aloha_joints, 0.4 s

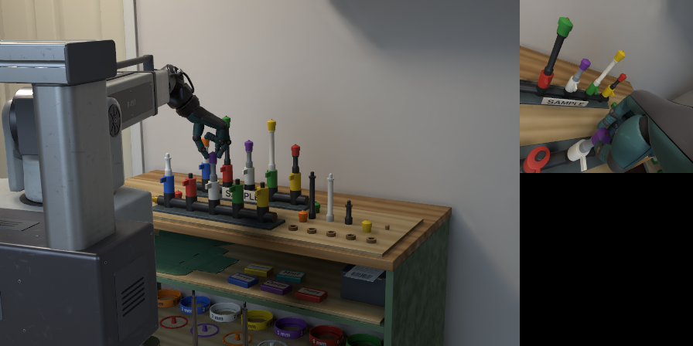R joints -10 91 100 -34 -71 65, 709 18 1022, 3 -2 -100, 64 -77 4, 16, tips 15 32 121, 24 63 123, 5 62 122, -8 29 65, -17 31 57. Torso joints 711. Base. Camera -927 -699 1384, 92 33 -23, 33 -94 -1
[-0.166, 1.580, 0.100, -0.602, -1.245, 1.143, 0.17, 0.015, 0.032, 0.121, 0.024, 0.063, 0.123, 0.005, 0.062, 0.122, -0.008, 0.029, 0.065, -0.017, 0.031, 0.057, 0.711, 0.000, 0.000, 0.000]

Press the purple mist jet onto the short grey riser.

[-0.165, 1.590, 0.099, -0.597, -1.256, 1.135, 0.21, 0.014, 0.030, 0.120, 0.024, 0.065, 0.123, 0.005, 0.065, 0.122, -0.008, 0.029, 0.064, -0.016, 0.031, 0.057, 0.711, 0.000, 0.000, 0.000]
